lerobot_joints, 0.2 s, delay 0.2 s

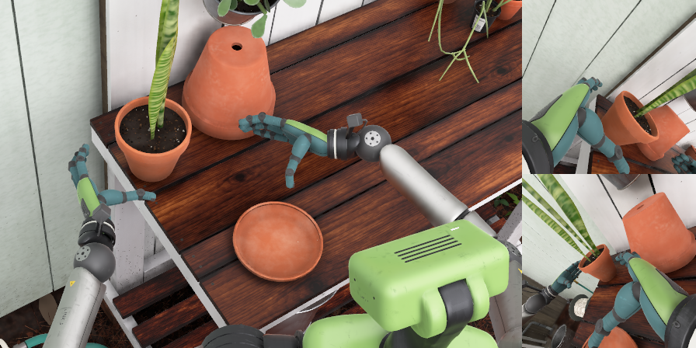R joints 60 9 -62 63 119 -45 10, 578 172 123, -54 78 -30, 82 57 1, 96, tips 15 -37 106, 21 130 107, 4 130 108, -13 131 104, -30 123 86. L joints -24 54 14 114 0 -16 139, 532 438 105, 81 -56 -17, -57 -82 0, 96, tips 15 37 106, 21 -130 107, 4 -131 108, -13 -131 104, -31 -125 83. Camera -432 336 1493, 57 -10 -81, 1 -99 13
{"right_j1.pos": 59.8, "right_j2.pos": 9.4, "right_j3.pos": -61.7, "right_j4.pos": 63.3, "right_j5.pos": 118.7, "right_j6.pos": -45.2, "right_j7.pos": 9.9, "right_grip.pos": 100, "right_thumb_x.pos": 15.3, "right_thumb_y.pos": -36.5, "right_thumb_z.pos": 106.5, "right_index_x.pos": 21.0, "right_index_y.pos": 129.8, "right_index_z.pos": 106.9, "right_middle_x.pos": 3.8, "right_middle_y.pos": 130.0, "right_middle_z.pos": 108.5, "right_ring_x.pos": -12.7, "right_ring_y.pos": 131.1, "right_ring_z.pos": 104.5, "right_little_x.pos": -30.2, "right_little_y.pos": 122.7, "right_little_z.pos": 86.3, "left_j1.pos": -23.8, "left_j2.pos": 53.6, "left_j3.pos": 14.4, "left_j4.pos": 113.7, "left_j5.pos": 0.2, "left_j6.pos": -16.4, "left_j7.pos": 139.2, "left_grip.pos": 100, "left_thumb_x.pos": 14.9, "left_thumb_y.pos": 36.5, "left_thumb_z.pos": 106.1, "left_index_x.pos": 21.0, "left_index_y.pos": -129.9, "left_index_z.pos": 107.1, "left_middle_x.pos": 3.9, "left_middle_y.pos": -130.5, "left_middle_z.pos": 108.1, "left_ring_x.pos": -12.7, "left_ring_y.pos": -131.0, "left_ring_z.pos": 104.3, "left_little_x.pos": -31.0, "left_little_y.pos": -125.0, "left_little_z.pos": 83.2}

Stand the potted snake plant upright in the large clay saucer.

{"right_j1.pos": 59.8, "right_j2.pos": 9.4, "right_j3.pos": -61.7, "right_j4.pos": 63.4, "right_j5.pos": 118.7, "right_j6.pos": -45.2, "right_j7.pos": 9.9, "right_grip.pos": 100, "right_thumb_x.pos": 15.4, "right_thumb_y.pos": -36.7, "right_thumb_z.pos": 106.3, "right_index_x.pos": 21.0, "right_index_y.pos": 130.3, "right_index_z.pos": 106.9, "right_middle_x.pos": 3.9, "right_middle_y.pos": 130.2, "right_middle_z.pos": 108.4, "right_ring_x.pos": -12.6, "right_ring_y.pos": 130.5, "right_ring_z.pos": 104.8, "right_little_x.pos": -30.9, "right_little_y.pos": 124.3, "right_little_z.pos": 84.1, "left_j1.pos": -7.7, "left_j2.pos": 48.3, "left_j3.pos": 0.4, "left_j4.pos": 106.5, "left_j5.pos": -3.4, "left_j6.pos": -18.5, "left_j7.pos": 136.0, "left_grip.pos": 100, "left_thumb_x.pos": 14.8, "left_thumb_y.pos": 36.7, "left_thumb_z.pos": 106.0, "left_index_x.pos": 21.0, "left_index_y.pos": -129.7, "left_index_z.pos": 107.0, "left_middle_x.pos": 3.9, "left_middle_y.pos": -130.5, "left_middle_z.pos": 107.8, "left_ring_x.pos": -12.6, "left_ring_y.pos": -131.1, "left_ring_z.pos": 104.3, "left_little_x.pos": -30.9, "left_little_y.pos": -124.8, "left_little_z.pos": 84.1}
